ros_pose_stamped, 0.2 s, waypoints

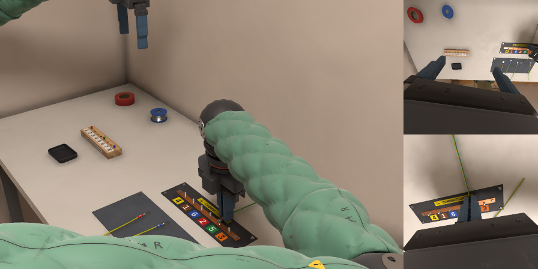R 718 96 824, 7 2 -100, 18 -98 0, 3. L 665 442 1100, 0 0 -100, 0 -100 0, 110. Camera 335 -536 1419, 40 77 -49, 89 -46 0
right_pose: {position: {x: 0.7180, y: 0.0962, z: 0.8240}, orientation: {x: -0.995, y: -0.092, z: -0.036, w: 0.005}}
right_gripper: {position: 0.0033}
left_pose: {position: {x: 0.6653, y: 0.4425, z: 1.0999}, orientation: {x: 1.000, y: 0.000, z: -0.001, w: 0.000}}
left_gripper: {position: 0.1100}

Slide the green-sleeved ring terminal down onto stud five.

right_pose: {position: {x: 0.7182, y: 0.0957, z: 0.8197}, orientation: {x: -0.995, y: -0.092, z: -0.036, w: 0.005}}
right_gripper: {position: 0.0003}
left_pose: {position: {x: 0.6653, y: 0.4425, z: 1.0998}, orientation: {x: 1.000, y: 0.000, z: -0.001, w: 0.000}}
